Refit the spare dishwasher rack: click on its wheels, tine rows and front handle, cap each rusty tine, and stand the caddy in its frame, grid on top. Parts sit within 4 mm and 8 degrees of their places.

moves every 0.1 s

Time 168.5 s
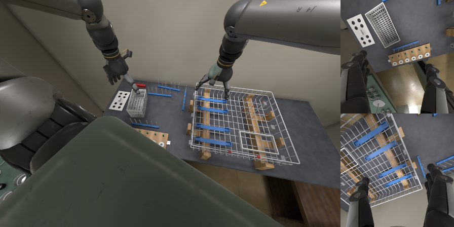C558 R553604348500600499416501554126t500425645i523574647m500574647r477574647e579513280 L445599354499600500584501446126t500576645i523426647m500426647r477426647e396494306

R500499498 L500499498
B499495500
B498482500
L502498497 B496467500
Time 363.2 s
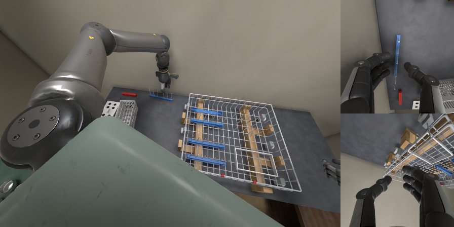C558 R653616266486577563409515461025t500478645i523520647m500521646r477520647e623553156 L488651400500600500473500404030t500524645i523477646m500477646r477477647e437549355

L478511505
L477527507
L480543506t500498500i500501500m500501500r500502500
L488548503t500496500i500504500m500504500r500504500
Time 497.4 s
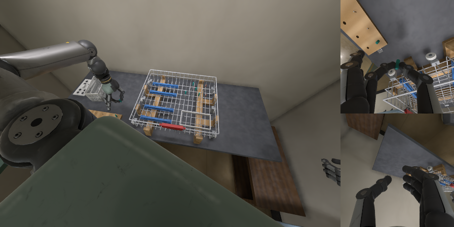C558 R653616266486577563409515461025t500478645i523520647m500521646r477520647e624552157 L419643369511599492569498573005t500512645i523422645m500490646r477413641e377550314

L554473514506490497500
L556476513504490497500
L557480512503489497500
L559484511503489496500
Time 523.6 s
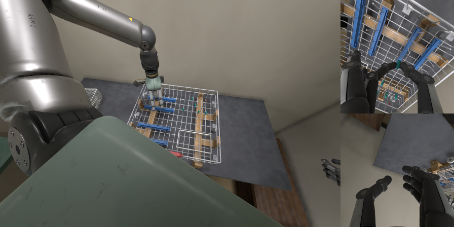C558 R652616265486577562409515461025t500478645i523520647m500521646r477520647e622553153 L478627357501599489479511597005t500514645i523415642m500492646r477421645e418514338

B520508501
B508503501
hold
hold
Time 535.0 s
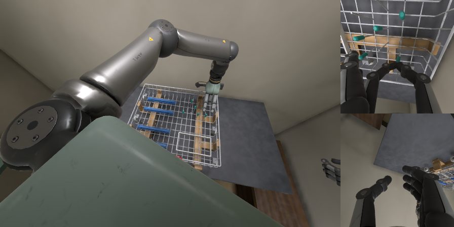C558 R653616266486576563409515461025t500478645i523520647m500521646r477520647e623553158 L558642364501599489519511598000t500506643i523412640m500494645r477411640e493544347

Li500496497r500498498
L496514496i500495496r500497498
L496505496t500502501i500493495m500503499r500495497
L495495496t500512502i500491493m500492501r500491494
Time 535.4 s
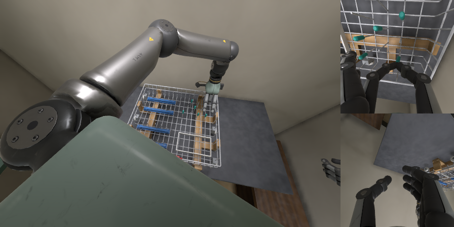C558 R653616266486576563409515461025t500478645i523520647m500521646r477520647e623553158 L558641364501599488519511597000t500506643i523408637m500494646r477407637e492544347

L496493496t500517501i500490492m500484501r500491493
L495492498t500517501m500484501r500495495
L486487499501498500500i500495496r500496496
L474483500501496500500t500506500r500497497e475486510
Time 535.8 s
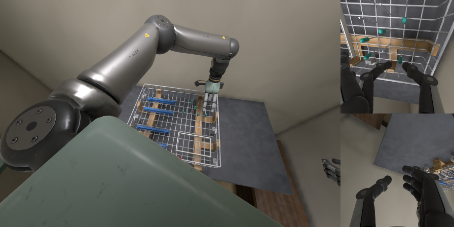C558 R652616266486576563409515461025t500478645i523520647m500521646r477520647e622553156 L555638362500599488518511598026t500522645i523399630m500479647r477400631e488541348

L456484502500492501500e461480513
L441487502500487502500e446483515
L435490502501484502500e439491513
L433492502501483502500e435496509
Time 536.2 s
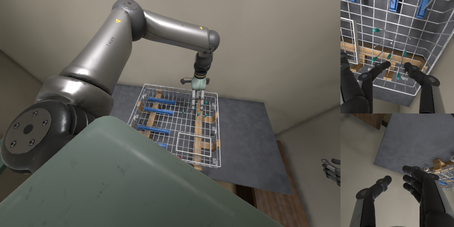C558 R652616266486576563409515461025t500478645i523520647m500521646r477520647e623553157 L533632363500599490501510599030t500525645i523398629m500477647r477398629e465534354

L437493502500484501500e441496503
L444494502500487501500e450491498
L456495501500490502500e464490496
L470497500500493502500e477496497
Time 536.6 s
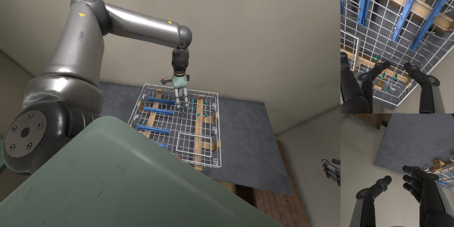C558 R653616266486576563409515461025t500478645i523520647m500521646r477520647e623553157 L509630364501600491480509598030t500525645i523398629m500477647r477398629e442531354

L485499500500496501500e489499498
L495500500
hold
hold
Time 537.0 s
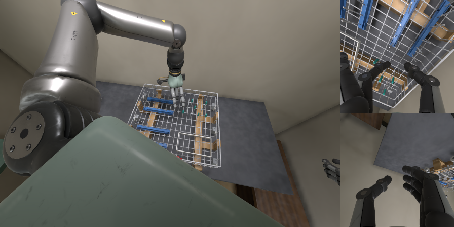C558 R653616266486576563409515461025t500478645i523520647m500521646r477520647e623553157 L505629364500600491476509597030t500525645i523398629m500477647r477398629e438530353

hold
Lt500507503i500504503m500493502r500504503
Lt500524506i500513510m500476505r500513510
Lt500537504i500522515m500464503r500522515
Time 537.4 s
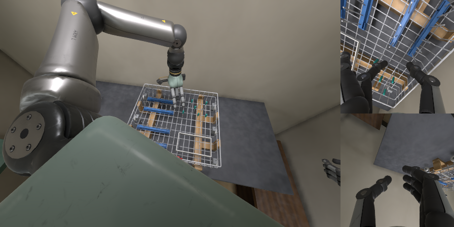C558 R653616266486576563409515461025t500478645i523520647m500521646r477520647e623553157 L505629364500600491477509597053t500535649i523404634m500464651r477404634e438530353

Lt500542499i500524515m500456498r500524515
Li500518510r500518510
Lt500522495
Lt500512496
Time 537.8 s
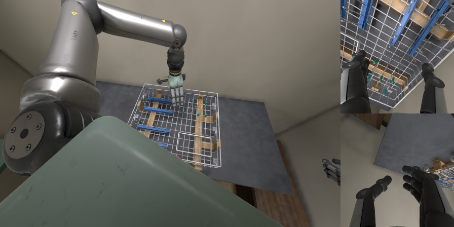C558 R653616266486576563409515461025t500478645i523520647m500521646r477520647e623553157 L505629364500600491477509597126t500571647i523425646m500428648r477424646e438530353

hold
L496499500501499500500i500501500m500499499r500501500
L485499503502497501500
L472499507504493501500
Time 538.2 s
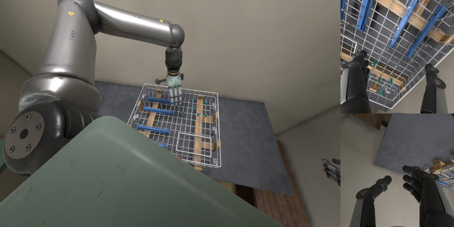C558 R653616266486576563409515461025t500478645i523520647m500521646r477520647e623553157 L501629365499600493473506596126t500575645i523426647m500427647r477426647e436530353

L456500510507489502500
L444500512509487502500
L439500513509486502500
L437500513509485502500e451509480
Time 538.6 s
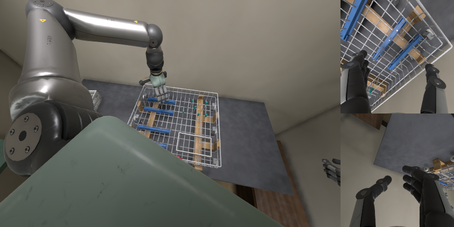C558 R653616266486576563409515461025t500478645i523520647m500521646r477520647e623553157 L478629371497600505455494589126t500576645i523426647m500426647r477426647e417533347

L438501513509485501500e450509475
L437501512508485500500
L438501510507485500500
L439502509506485500500
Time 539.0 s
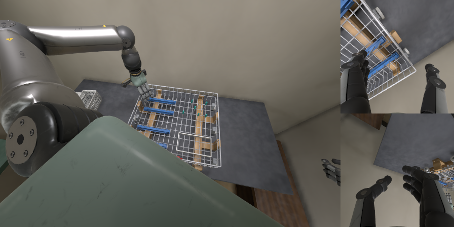C558 R653616266486577563409515461025t500478645i523520647m500521646r477520647e623553157 L451630377494599516436484575126t500576645i523426647m500426646r477426647e395541335

L449502507504488499500
L463502504503491499500
L469502503502493499500
L469502502502493499500
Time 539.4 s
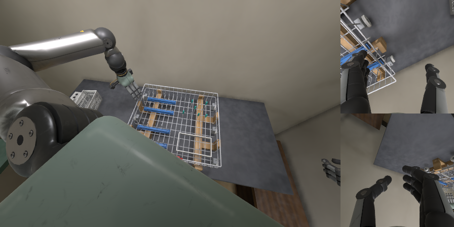C558 R653616266486577563409515461025t500478645i523520647m500521646r477520647e624553157 L434631379494598519426483565126t500576645i523426647m500426646r477426647e383549323

L457502502502490499500e481513474
L444504501501487498500e479509468
L436506500500485497500e479503464
L437506498499485496500e484496470
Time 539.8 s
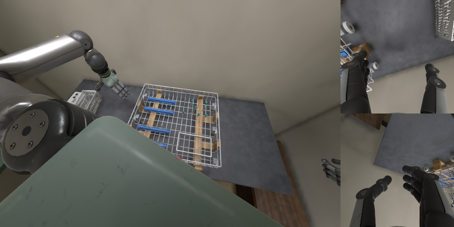C558 R653616266486577563409515461025t500478645i523520647m500521646r477520647e624553157 L410633379494598518414486548126t500576645i523426647m500426646r477426647e375553309

L437506497498485496500e487487475
L437507495497485497500e491482480
Re501497500 L438507493496485497500e495481487
L437508491495485496500e498481493
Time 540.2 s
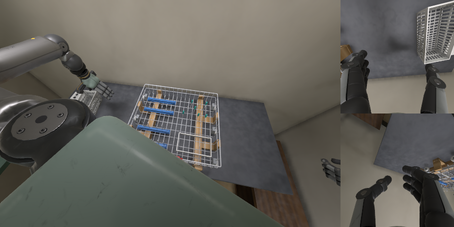C558 R653616266486577563409515461025t500478645i523520647m500521646r477520647e624552157 L382637377496599511404493528126t500576645i523426647m500426646r477426647e371547300

L437509490494485497500
L439509490494485497500
L446510490494487497500
L454510490495489499500
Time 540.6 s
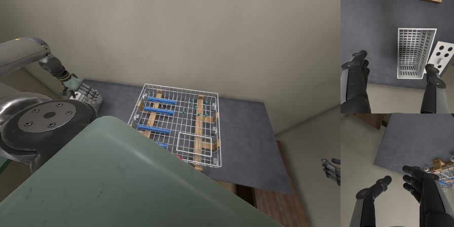C558 R653616266486577563409515461025t500478645i523520647m500521646r477520647e624552157 L357641372500600502400500508126t500576645i523426647m500426646r477426647e372544303

L469510494497494500500
L481509497
L491505499
hold
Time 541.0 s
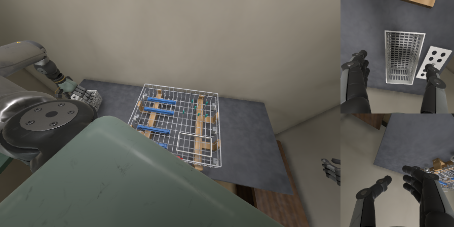C558 R653616266486577563409515461025t500478645i523520647m500521646r477520647e624552157 L349644371500600500400500504126t500576645i523426647m500426646r477426647e374546307

hold
hold
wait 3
L501499499
L502499498
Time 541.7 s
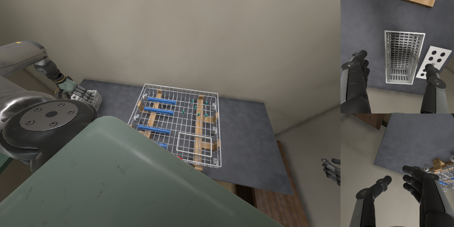C558 R653616266486577563409515461025t500478645i523520647m500521646r477520647e624552157 L350644371500600500400500504126t500576645i523426647m500426646r477426647e374546307

hold
hold
hold
L497509505500499500500
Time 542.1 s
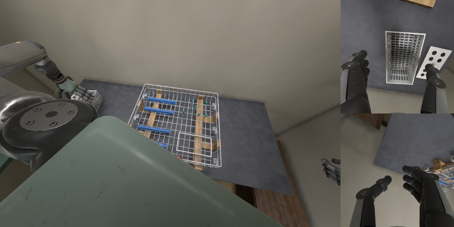C558 R653616266486577563409515461025t500478645i523520647m500521646r477520647e624552157 L350644371500600500400500504126t500576645i523426647m500426646r477426647e374546307

L495519511t500498500i500502500m500502500r500502500
L494528514t500495500i500505500m500505500r500505500
L494532512499499501500t500495500m500505500
L496528506t500495500i500504500m500504500r500504500
